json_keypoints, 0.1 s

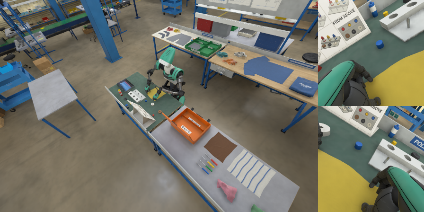R 488 -96 15, -1 18 -98, 100 4 0, 24, tips 15 20 124, 15 74 126, 7 44 74, -10 41 66, -22 39 60. L 503 99 15, -1 -17 -99, -100 3 1, 23, tips 15 -20 124, 15 -73 125, 6 -44 74, -10 -40 66, -21 -39 60. Base. Camera 1284 1378 1656, -34 -53 -78, -75 65 -12
{"right": {"points": [489.5, -117.9, 133.4, 466.5, -96.9, 15.5, 510.0, -95.2, 15.3], "thumb": [15.0, 20.4, 124.1], "index": [15.3, 73.9, 125.7], "middle": [6.5, 44.1, 73.9], "ring": [-10.0, 40.5, 66.1], "little": [-21.5, 39.1, 60.0]}, "left": {"points": [504.4, 119.1, 133.4, 481.4, 99.6, 15.3, 524.7, 98.2, 15.0], "thumb": [14.8, -20.0, 124.4], "index": [15.0, -73.1, 125.4], "middle": [6.2, -43.6, 74.4], "ring": [-9.9, -40.5, 66.1], "little": [-21.1, -38.5, 60.0]}, "base": [0.0, 0.0, 0.000]}

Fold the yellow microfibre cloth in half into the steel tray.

{"right": {"points": [489.5, -117.2, 123.1, 465.7, -96.4, 5.3, 508.9, -94.7, 4.8], "thumb": [15.1, 20.5, 124.1], "index": [15.4, 73.0, 124.8], "ring": [-10.0, 40.8, 66.0], "little": [-21.3, 39.1, 60.1]}, "left": {"points": [503.9, 119.0, 124.6, 480.6, 99.6, 6.5, 523.3, 98.2, 6.1], "thumb": [15.6, -20.1, 124.8], "index": [14.3, -73.7, 125.5], "middle": [6.7, -43.7, 73.9], "little": [-20.8, -38.6, 60.1]}, "base": [-0.1, -0.2, 0.000]}
